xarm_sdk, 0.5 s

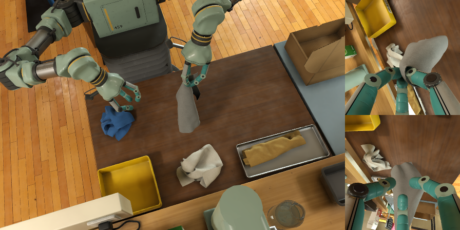R 502 -60 1070, 21 43 -88, -84 53 6, 26, tips 0 -21 147, 18 10 147, -18 11 146. L 526 145 1136, 30 -34 -89, -95 -8 -29, 0, tips 0 7 148, 4 -6 147, -7 -5 148. Base. Camera 1003 17 1953, -42 5 -91, 27 96 -7
right.set_servo_cartesian([502.1, -59.7, 1069.9, 176.3, 28.4, -124.1])
right.set_gripper_position(153)
right.move_thumb(0.0, -20.8, 146.8)
right.move_index(18.1, 10.5, 146.8)
right.move_middle(-17.7, 10.8, 146.4)
left.set_servo_cartesian([526.3, 144.8, 1136.2, -162.0, -20.6, -91.6])
left.set_gripper_position(0)
left.move_thumb(0.0, 7.1, 148.4)
left.move_index(3.8, -5.6, 147.0)
left.move_middle(-6.5, -4.5, 147.9)
base.move(0.0, 0.0, 0.0)

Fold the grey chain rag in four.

right.set_servo_cartesian([529.2, -104.4, 1034.2, 176.6, 20.9, -128.3])
right.move_thumb(0.0, -20.3, 146.6)
right.move_index(17.9, 10.7, 146.8)
right.move_middle(-17.9, 10.8, 146.3)
left.set_servo_cartesian([540.7, 93.0, 1137.0, -161.9, -20.8, -91.7])
left.set_gripper_position(199)
left.move_thumb(0.0, -19.7, 130.6)
left.move_index(-23.7, 13.2, 122.3)
left.move_middle(23.7, 13.3, 122.4)
base.move(0.0, -0.1, 0.0)
